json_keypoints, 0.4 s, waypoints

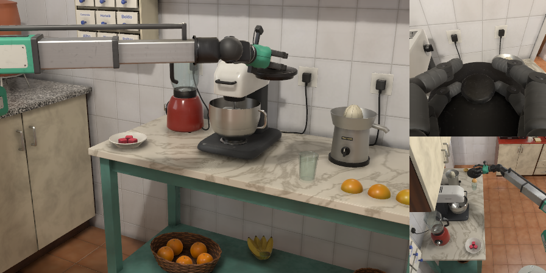R 790 740 397, 20 95 -25, 98 -20 0, 37, tips 19 -27 147, 18 26 147, -18 30 147, -18 -30 147. Camera 1345 -744 658, -46 83 -31, 88 48 0
{"arm": {"points": [766.3, 626.1, 426.4, 762.3, 745.7, 396.6, 817.9, 734.1, 396.6], "thumb": [18.7, -26.5, 146.6], "index": [18.4, 26.3, 146.7], "middle": [-18.4, 30.1, 147.0], "ring": [-18.4, -29.9, 146.9]}}

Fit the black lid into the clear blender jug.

{"arm": {"points": [766.3, 626.0, 450.8, 762.0, 745.2, 419.5, 818.0, 733.5, 419.5], "thumb": [18.7, -26.8, 146.6], "index": [18.4, 26.1, 146.8], "middle": [-18.4, -5.9, 132.9], "ring": [-18.4, 5.1, 133.9]}}
